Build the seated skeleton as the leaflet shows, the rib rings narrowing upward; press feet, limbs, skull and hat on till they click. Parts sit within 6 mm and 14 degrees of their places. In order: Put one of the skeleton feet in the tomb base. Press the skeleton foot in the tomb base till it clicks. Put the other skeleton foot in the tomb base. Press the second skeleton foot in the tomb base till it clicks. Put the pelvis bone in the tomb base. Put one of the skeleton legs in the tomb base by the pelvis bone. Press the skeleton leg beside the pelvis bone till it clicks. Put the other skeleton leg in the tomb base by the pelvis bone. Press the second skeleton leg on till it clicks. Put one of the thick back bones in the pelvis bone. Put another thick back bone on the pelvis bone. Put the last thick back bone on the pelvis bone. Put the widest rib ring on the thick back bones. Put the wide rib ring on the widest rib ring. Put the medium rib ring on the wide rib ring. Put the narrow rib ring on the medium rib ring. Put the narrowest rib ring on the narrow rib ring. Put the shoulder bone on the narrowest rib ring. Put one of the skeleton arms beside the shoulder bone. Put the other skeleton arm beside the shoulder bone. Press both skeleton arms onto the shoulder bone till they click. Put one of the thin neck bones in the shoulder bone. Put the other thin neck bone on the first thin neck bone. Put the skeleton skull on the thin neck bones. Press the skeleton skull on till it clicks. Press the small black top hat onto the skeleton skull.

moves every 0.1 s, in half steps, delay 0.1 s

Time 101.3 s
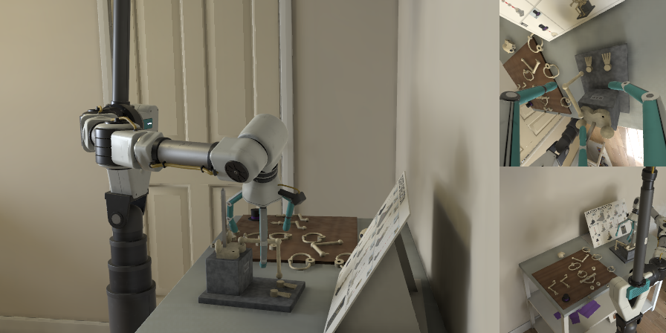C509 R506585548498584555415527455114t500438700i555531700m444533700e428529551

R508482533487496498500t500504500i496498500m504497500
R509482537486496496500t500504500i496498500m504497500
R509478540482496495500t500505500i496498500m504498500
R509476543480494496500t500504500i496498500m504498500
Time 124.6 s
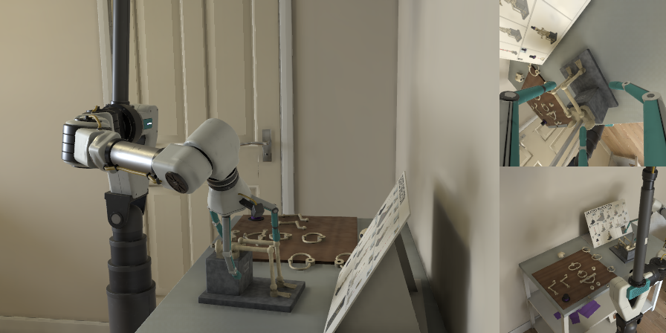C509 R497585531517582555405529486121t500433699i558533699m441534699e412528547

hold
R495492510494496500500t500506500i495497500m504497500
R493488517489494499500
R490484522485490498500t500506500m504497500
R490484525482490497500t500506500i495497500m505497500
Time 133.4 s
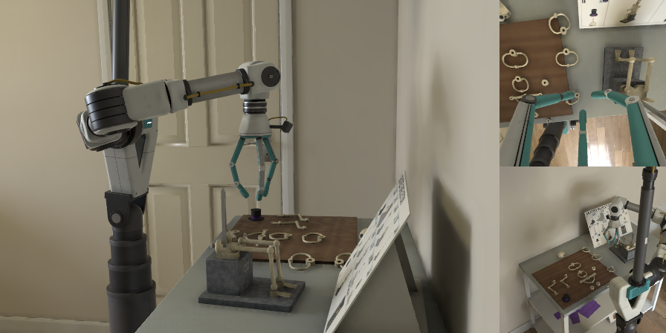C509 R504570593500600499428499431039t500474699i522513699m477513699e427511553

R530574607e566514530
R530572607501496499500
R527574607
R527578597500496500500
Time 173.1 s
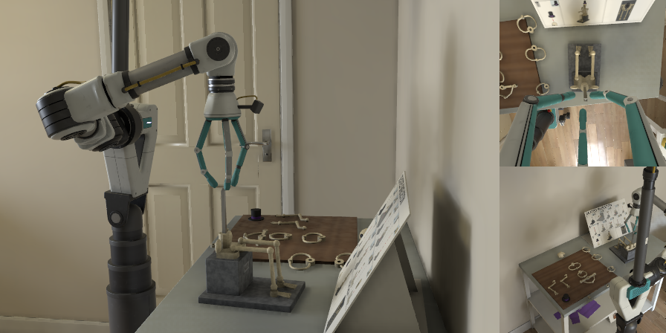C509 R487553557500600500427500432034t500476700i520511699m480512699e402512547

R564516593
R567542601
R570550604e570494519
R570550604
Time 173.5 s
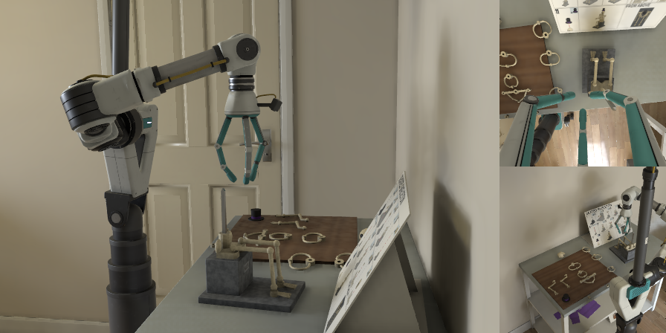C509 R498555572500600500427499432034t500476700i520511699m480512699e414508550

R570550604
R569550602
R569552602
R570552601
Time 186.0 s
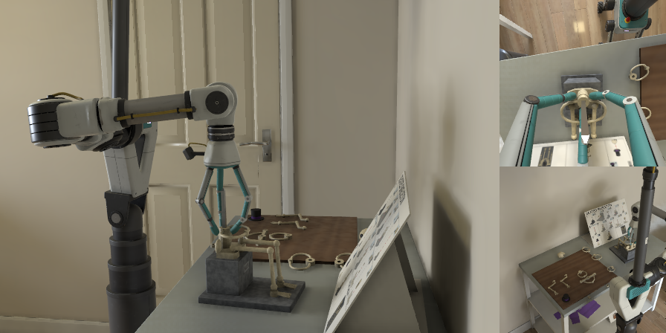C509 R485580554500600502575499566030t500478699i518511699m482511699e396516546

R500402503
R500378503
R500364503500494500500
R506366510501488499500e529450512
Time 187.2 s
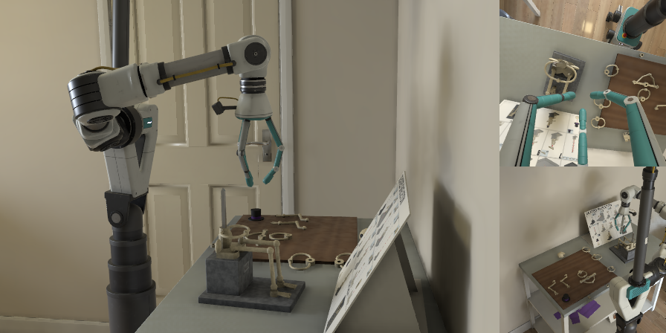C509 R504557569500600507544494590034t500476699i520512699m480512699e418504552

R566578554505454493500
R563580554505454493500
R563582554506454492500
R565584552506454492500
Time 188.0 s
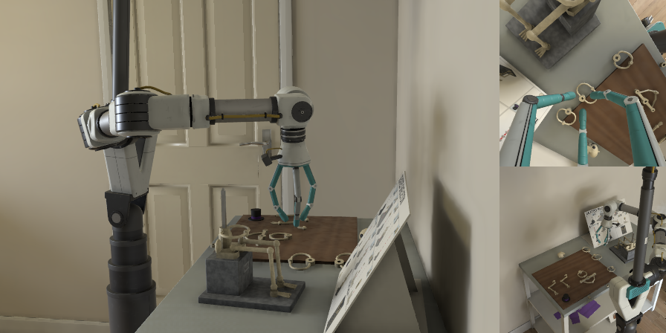C509 R530588589502599514486486598034t500476699i520512699m480512699e443516560

R536580535503472492500
R518564524502480493500
R506538513
R500518506
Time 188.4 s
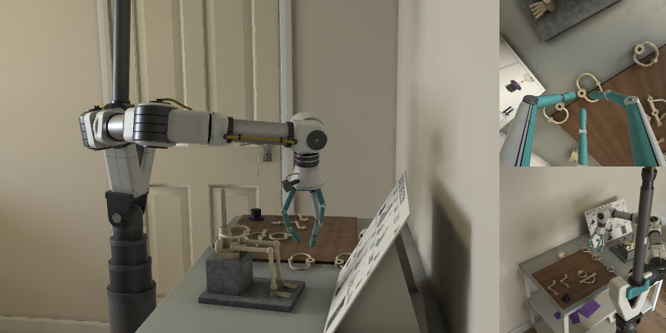C509 R536601595502599516470485594034t500476699i520512699m480512699e447521562

hold
R497498503500500500500
hold
hold
hold
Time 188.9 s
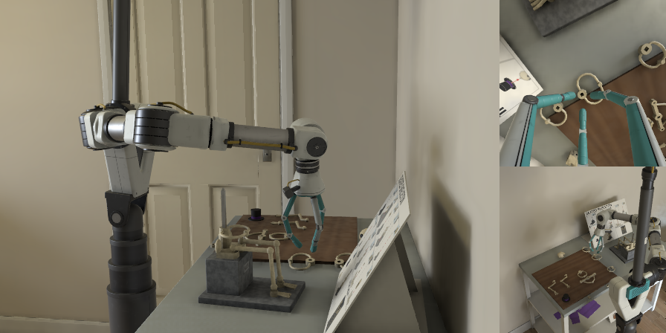C509 R536603595503599516468485593034t500476699i520512699m480512699e448522562

R500514506
R501530507
R502544509
R502544509
R502538509
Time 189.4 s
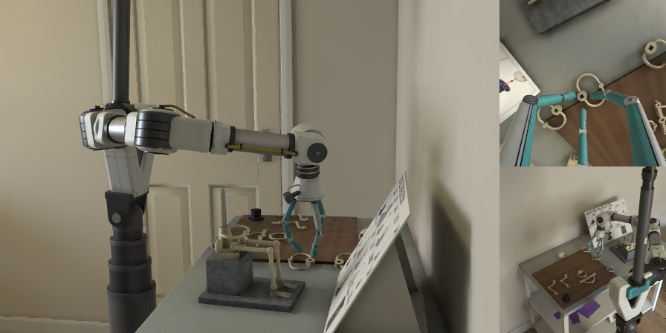C509 R537608596503599516468485593034t500476699i520512699m480512699e448524563

R499532508
R501520507
hold
hold
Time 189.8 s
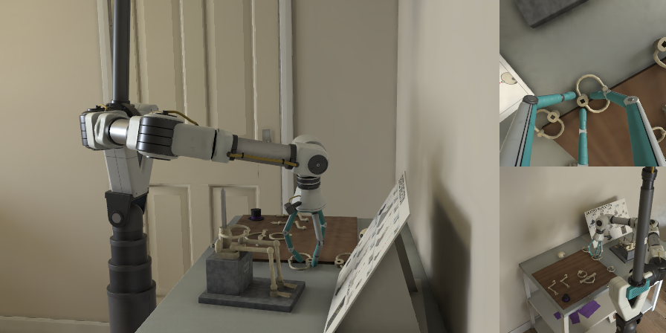C509 R537614597503599516468485593034t500476699i520512699m480512699e449527563

Rm499500501
hold
Rt500502500i498499500m501499501
Rt500504500i496497500m503498500
Rm504498500
Rt500504500i496498500m504498500
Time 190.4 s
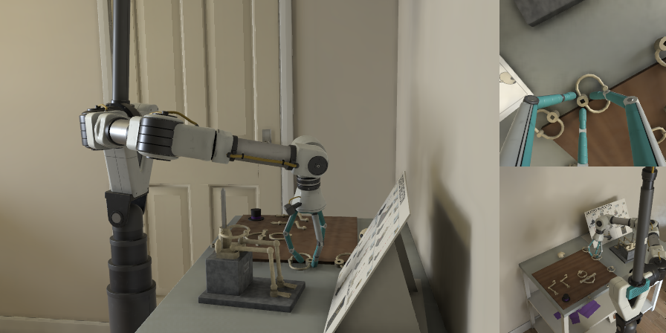C509 R537614597503599517468485593029t500479699i518510699m481511699e449527563

Rt500504500i496498500m504498500
Rt500504500i496498500m504498500
Rt500499500i500499500m504497500
Ri501500500m504497500
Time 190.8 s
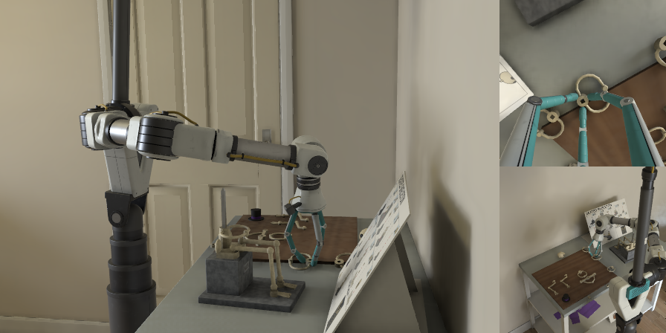C509 R537614597503599517468485593023t500482699i515509700m483510700e449527563

Rm505497500
hold
Rm505497500
Rm505497500
Rm505497500
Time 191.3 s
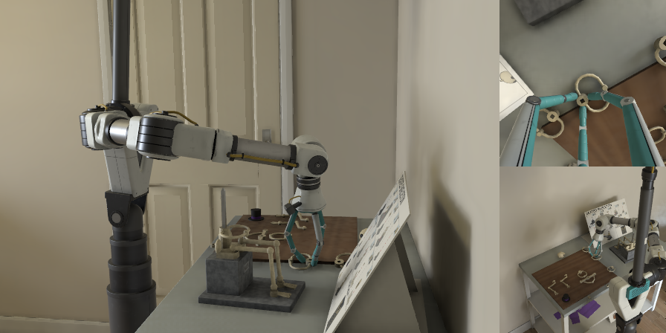C509 R537614597503599517468485593023t500481699i516509700m486509700e449527563

Rm505497500
Rm506496499
Rt500503500i495497499m505496498
Rt500507498i490494497m510494496
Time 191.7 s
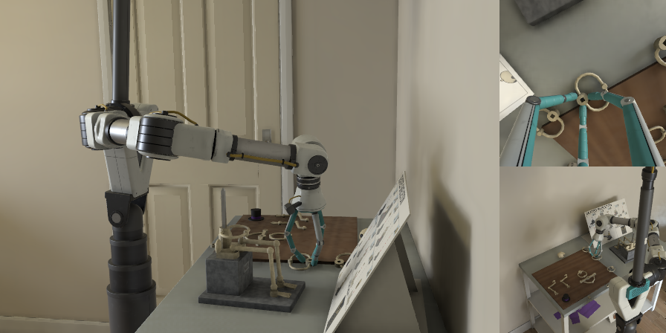C509 R537614597503599517468485593022t500481699i516509700m488508700e449527563

Rt500510497i487493495m513492494
hold
hold
Rm512493496
hold
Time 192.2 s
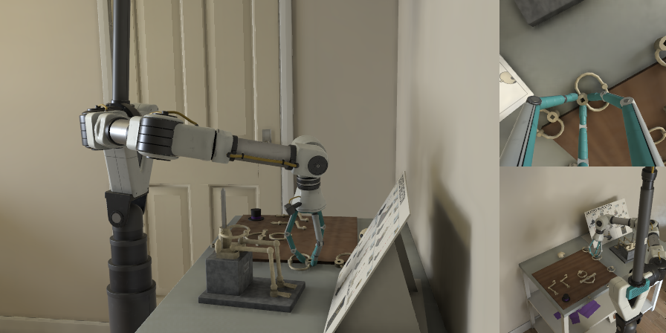C509 R537614597503599517468485593018t500482699i514508699m489507699e449527563

Ri489493496
hold
R497496503
R497474503
R496446501500496500500
R494412500499480496500
R489392494496460493500
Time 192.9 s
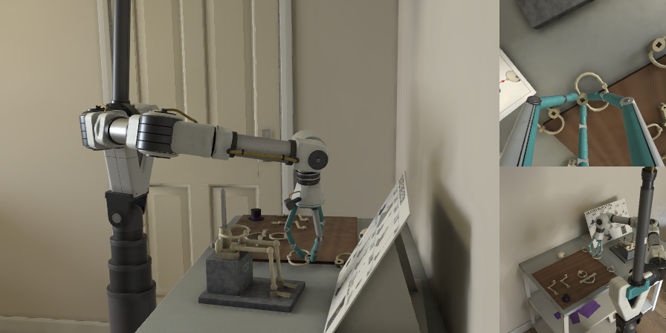C509 R537609597503599517466485593018t500482699i514508699m489507699e449526563

R477392486495440491500e477456489
R463400474494428490500e466456482
R453412464492422491500e460464479
R447420461492418491500
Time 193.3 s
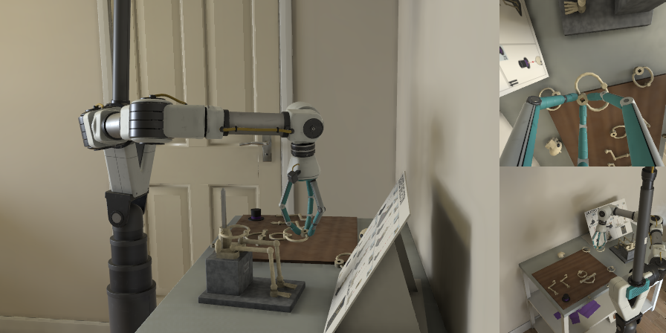C509 R533591593503599515435491576018t500482699i514508699m489507699e445518561

R448426463493418493500
R448428463493418493500
R450430464493418493500
R450432464493416493500
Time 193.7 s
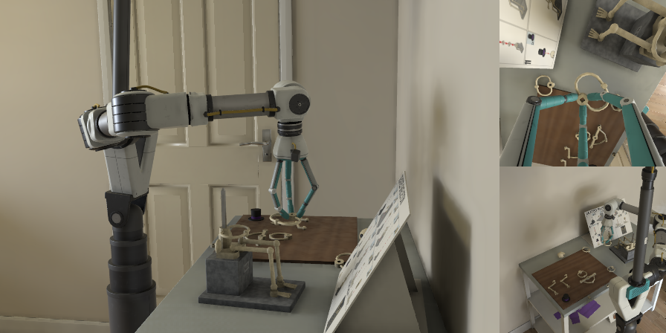C509 R524579586502599512407498536018t500482699i514508699m489507699e437514557

R451434466493416493500
R454434466495416494500
R453434464495418494500e464480489
R453434464493418495500
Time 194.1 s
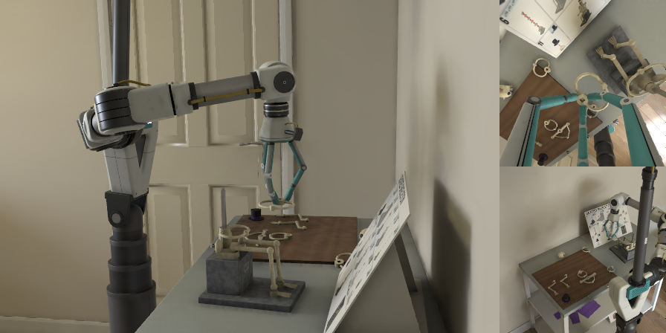C509 R516568579502600509401503487018t500482699i514508699m489507699e430511554

R451434466493416495500
R450436464495416497500
R448438463495416497500
R446440460495416497500
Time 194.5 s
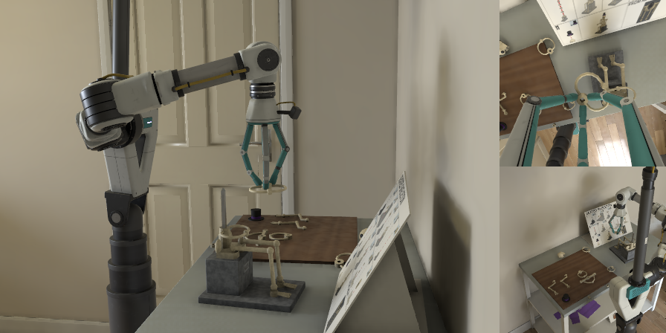C509 R508557572501600506419504441018t500482699i514508699m489507699e423508552

R442442458495416497500
R439444455494418500500
R435450451494418500500m511493496
R430460447494418500500
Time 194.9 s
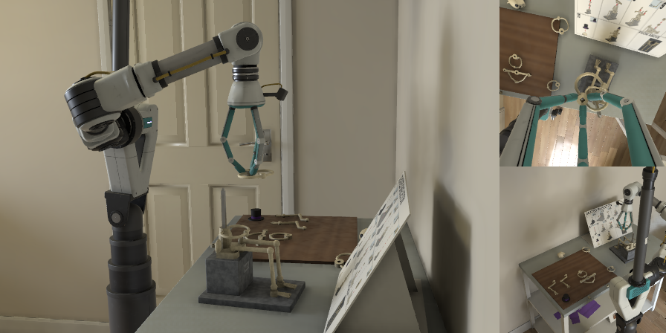C509 R498547564500600503457503410018t500482699i514508699m489507699e416507550

R428480446496418501500
R434504452496424501500e440518486
R455526467497440500500
R475536484499458501500
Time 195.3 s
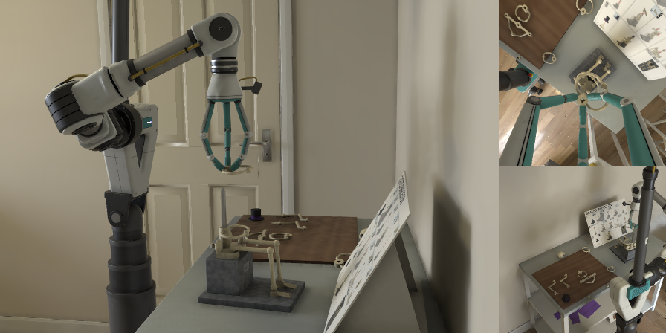C509 R485546554500600501507501400018t500482699i514508699m489507699e404509547

R490530498499476501500
hold
hold
R498498504
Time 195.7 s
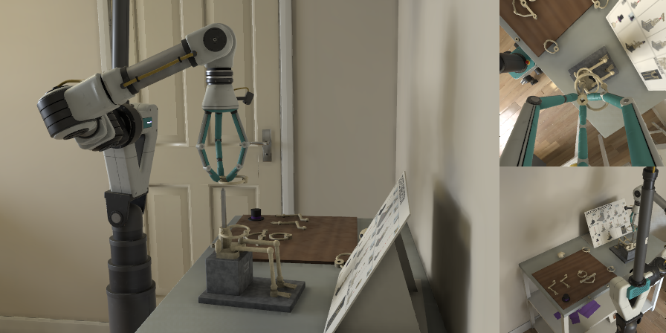C509 R484550553499600500518500402018t500482699i514508699m489507699e403511547

hold
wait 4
R498502504
R498508504
R497512505
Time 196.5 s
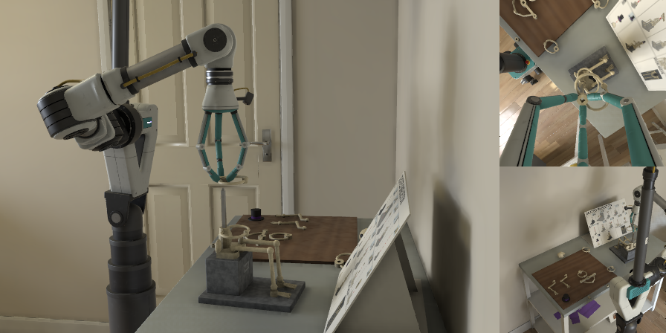C509 R484550553499600500518500402018t500482699i514508699m489507699e403511547

R498512504
R498514504
R500518503
R498526504
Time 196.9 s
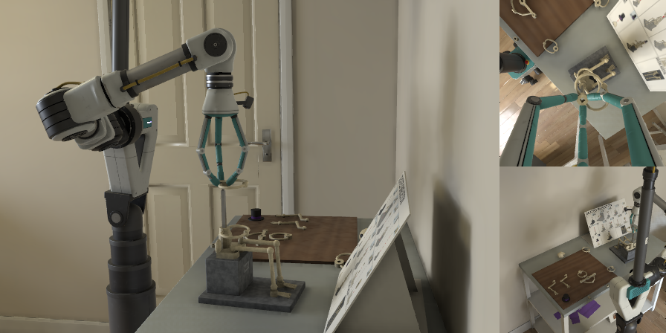C509 R484553553499600500518500402018t500482699i514508699m489507699e402512547

R497536503
R497554503
R499572501
R499580501
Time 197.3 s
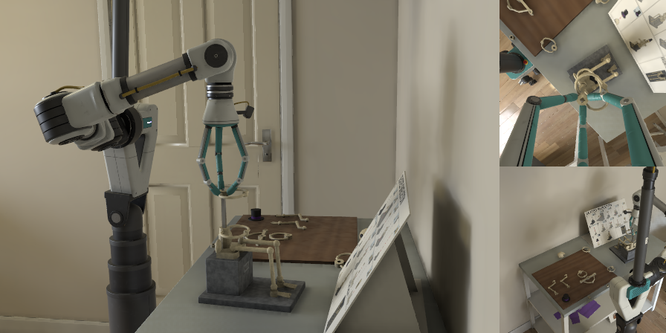C509 R484559554499600500518500402018t500482699i514508699m489507699e401515546

R498576504
R498560504
R498542504
R499524501
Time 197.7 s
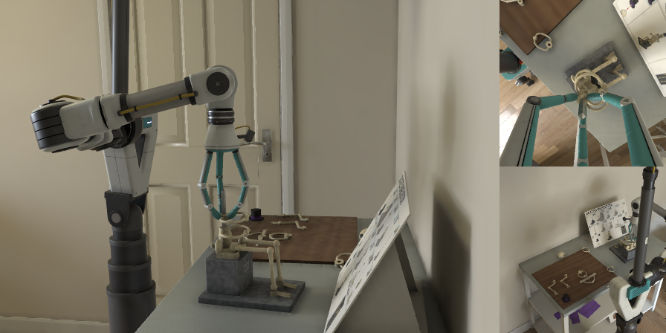C509 R484573554499600500518500402018t500482699i514508699m489507699e398519546

hold
hold
Rt500509497i489493496m510493496
hold
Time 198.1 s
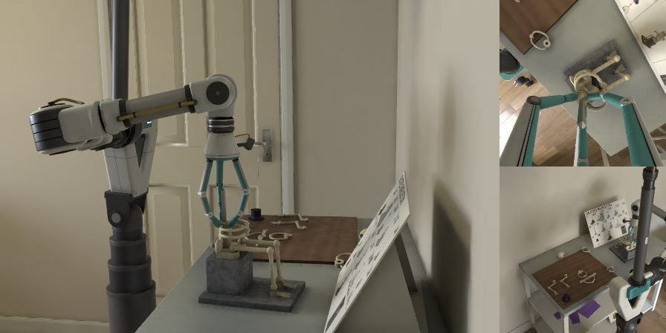C509 R484576553499600500518500402018t500482699i514508699m489507699e398520545

hold
hold
Rt500505498i494496498m505497498
Rt500500501i500500501m500500501
Rt500499500i501501500m499500500
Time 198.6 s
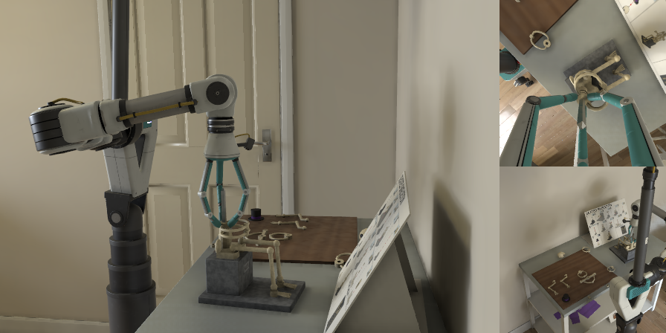C509 R484576553499600500518500402019t500482699i515508699m489507700e397520545

Rt500498500i501501500m499501500
Rt500498499i502501499m498501499
Rt500497500m498501500
Ri503502500m496502500
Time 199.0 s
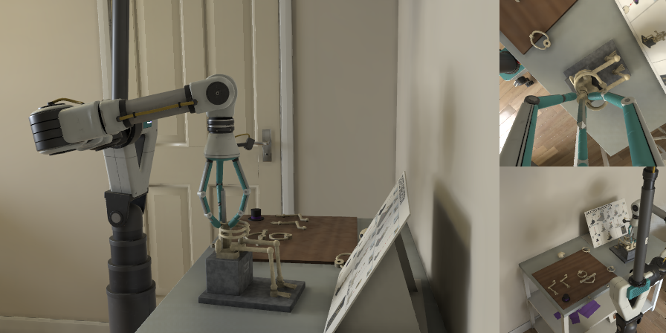C509 R484576553499600500518500402024t500479699i517509699m487508700e397520545

Rm493504500
Rm494503500
Ri501501500
hold
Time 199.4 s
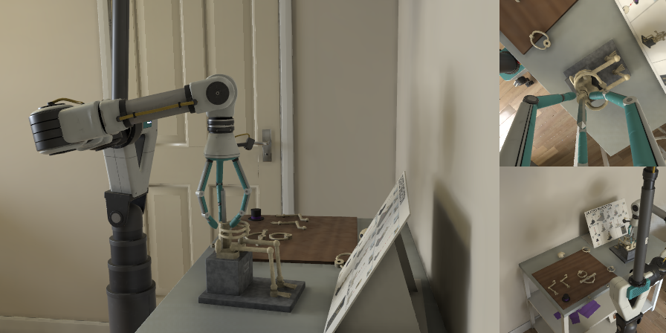C509 R484576553499600500518500402032t500477699i519511699m480511700e397520545

hold
R498472504t500499501i501501500
R498442504e505482503
R498404504i501500500e512468505
R501382504500502500500
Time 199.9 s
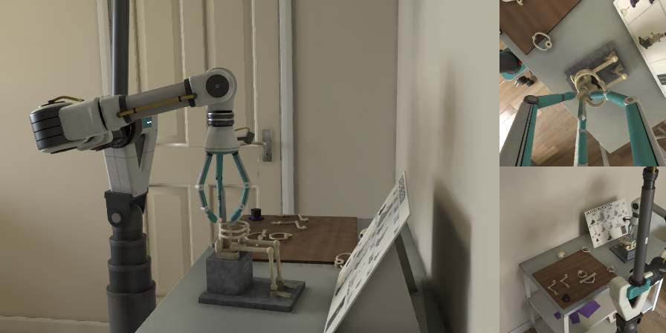C509 R484568553499600500518500402034t500476700i521512699m480511700e399517546

R505370506501510499500
R519376513503520500500
R549416529504534499500
R582466545507544499500
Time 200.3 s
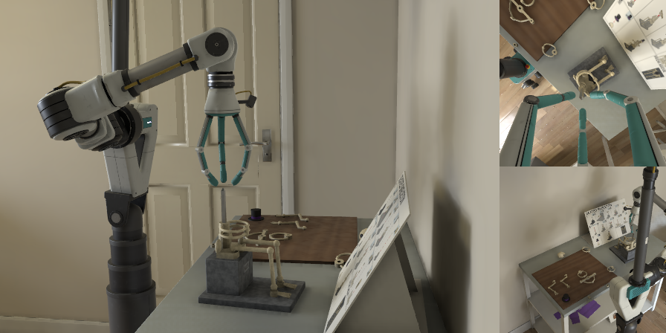C509 R486550554500600501510501401034t500476700i521512699m480511700e403512547

R606514553507554499500
R611542557509558498500
R606558553510560499500e574504520
R599568551510562499500
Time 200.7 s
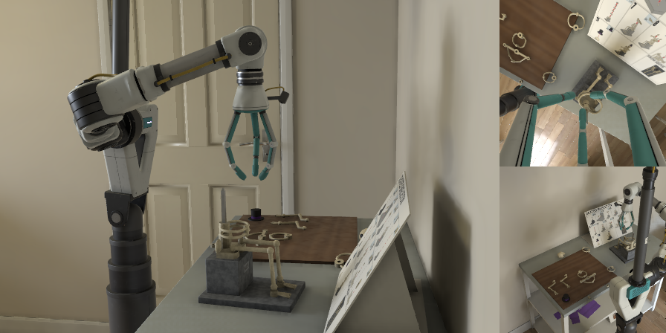C509 R504552563501600506479506402034t500476700i521512699m480511700e417508550

R596576548510564499500
R593582548511564501500
R592586547513564502500
R589586547513564502500
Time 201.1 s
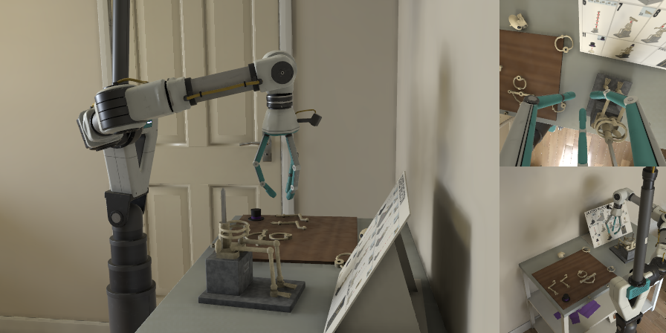C509 R523567573504599513440512421034t500476700i521512699m480511700e433512555

R589586547513564502500
R589586547513562502500
R589588547512560505500
R588588545512556505500
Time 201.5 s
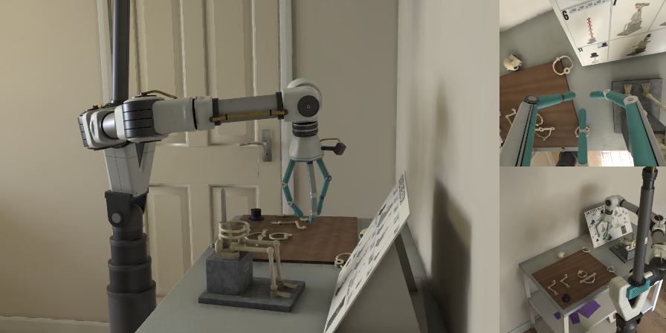C509 R540583581506598519415515450034t500476700i521512699m480511700e446518561

R579588545511552506500
R567586540510546505500
R545576533508534503500
R524560521504522502500
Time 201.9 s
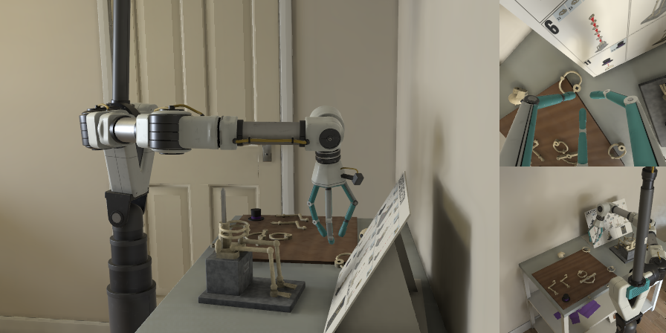C509 R551597587508597522404514474034t500476700i521512699m480511700e455525568

R509536513503512500500
hold
hold
hold
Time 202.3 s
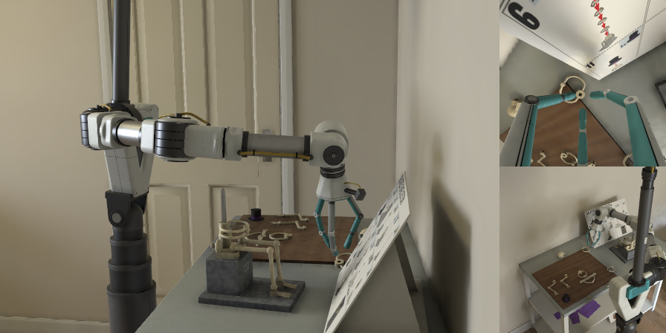C509 R554603589509597524403513482034t500476700i521512699m480511700e457529570

hold
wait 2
R501512510
R502528517
R504542523e509518510
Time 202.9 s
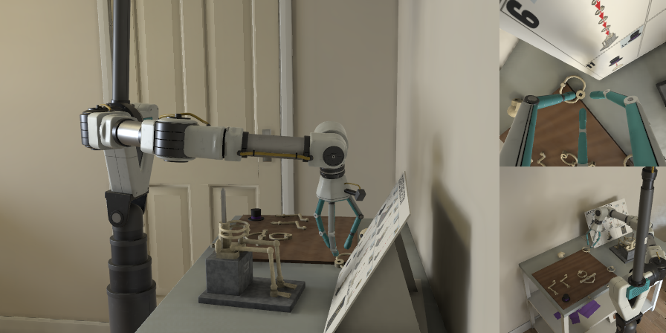C509 R554604590509597524403514482034t500476700i521512699m480511700e457529570

R506542522499502499500
R504538520
R503532516
R501520510500500500500
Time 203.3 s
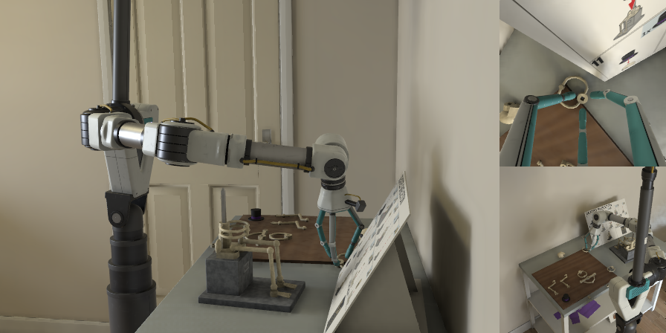C509 R555612593510597523403514482034t500476700i521512699m480511700e459532571

R500508506
hold
Rm499500500
Rm499501500
Rt500504500i498499500m502499500
Rt500506500i496498500m504498500
